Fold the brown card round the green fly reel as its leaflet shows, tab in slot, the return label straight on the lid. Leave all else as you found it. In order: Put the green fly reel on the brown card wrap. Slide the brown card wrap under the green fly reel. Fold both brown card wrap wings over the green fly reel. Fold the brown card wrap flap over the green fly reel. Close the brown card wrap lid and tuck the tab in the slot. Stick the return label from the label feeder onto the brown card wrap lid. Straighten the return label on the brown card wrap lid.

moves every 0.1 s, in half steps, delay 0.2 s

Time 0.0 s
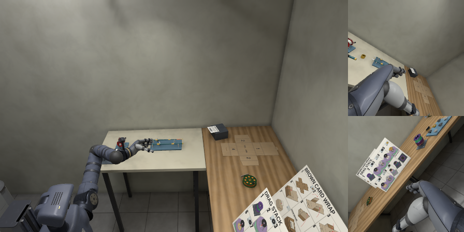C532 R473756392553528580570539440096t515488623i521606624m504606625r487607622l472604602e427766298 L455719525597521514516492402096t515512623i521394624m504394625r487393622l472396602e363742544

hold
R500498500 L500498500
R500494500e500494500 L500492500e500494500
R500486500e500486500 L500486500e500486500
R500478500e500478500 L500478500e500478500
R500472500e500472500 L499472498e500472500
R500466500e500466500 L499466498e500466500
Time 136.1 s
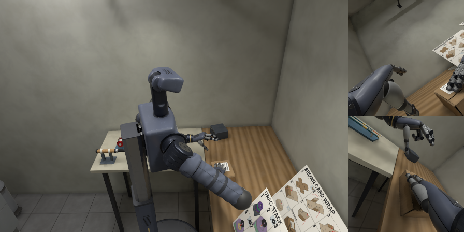C532 R552793524504598520528480594032t555604575i527645595m505657597r482647595l460621587e563716422 L552762575582554482447584512096t515512623i524395624m506394626r490460566l479460559e432721604

R498470505i500499501m498492509r500497504l500499500
R501460497r500500501l500503496e521468503
R504450473i500500499m501500499r500502499e520456477
R510444445498502501500m502504495r500502498e511448447
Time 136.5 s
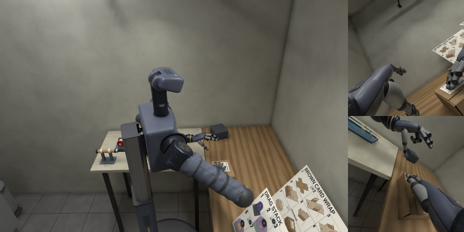C532 R551789525503598518529482594027t555604575i527643598m503649607r482643600l461619590e565714423 L552762575582554482447584511096t515512623i524395624m506394626r490460566l479460559e432721604

R519450427498506501500m501505495e499448428
R524460418497508499500m501503497r500501498e490450424
R525468418497508499500m500501499r500500499l499502497e483452423
R528470418497506499500
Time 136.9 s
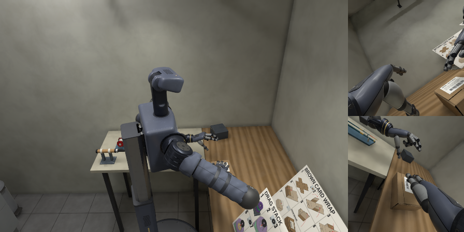C532 R554778513503598517532483593029t555604575i527643597m504653602r482645598l461621588e567704413 L552762575582554482447584512096t515512623i524395624m506394626r490460566l479460559e432721604

R529472420496508500500
R528472418496508500500
R530472417497508499500
R528474423497506499500
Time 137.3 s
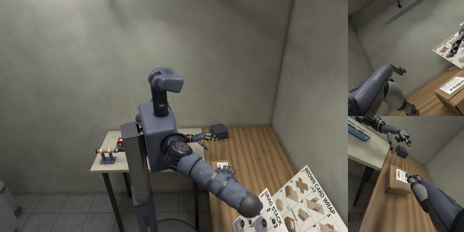C532 R560771496505599515538485591029t555604575i527643597m504653602r482645597l461620588e562693396 L552762575582554482447584511096t515512623i524395624m506394626r490460566l479460559e432721604

R517484453497504499500
R505494484
hold
hold
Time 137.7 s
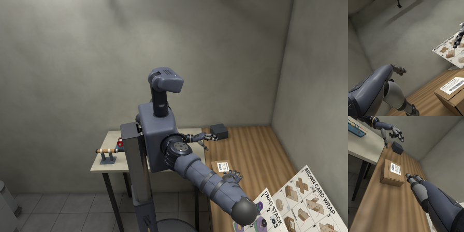C532 R565767482506599513541485590029t555604575i527643597m504653602r482645597l461620588e554684384 L552762575582554482447584512096t515512623i524395624m506394626r490460566l479460559e432721604

hold
hold
hold
hold
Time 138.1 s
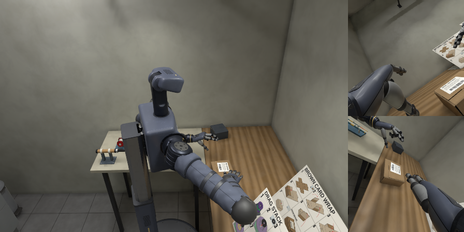C532 R565767483506599513541486590029t555604575i527643597m504653602r482645597l461620588e554684384 L552762575582554482447584511096t515512623i524395624m506394626r490460566l479460559e432721604

hold
hold
hold
hold
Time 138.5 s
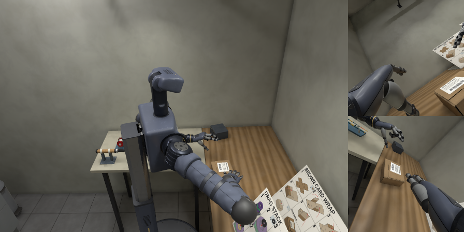C532 R565767483506599513541486590029t555604575i527643597m504653602r482645597l461620588e554684384 L552762575582554482447584511096t515512623i524395624m506394626r490460566l479460559e432721604

hold
hold
hold
hold
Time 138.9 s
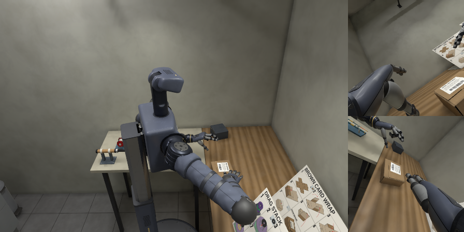C532 R565767483506599513541486590029t555604575i527643597m504653602r482645597l461620588e554684384 L552762575582554482447584512096t515512623i524395624m506394626r490460566l479460559e432721604

hold
hold
hold
hold
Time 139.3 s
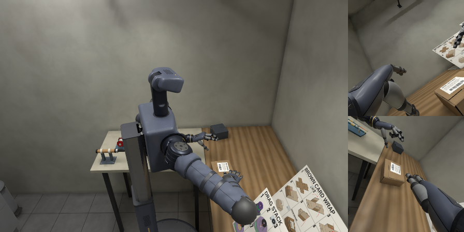C532 R565767483506599513541486590029t555604575i527643597m504653602r482645597l461620588e554684384 L552762575582554482447584511096t515512623i524395624m506394626r490460566l479460559e432721604

done
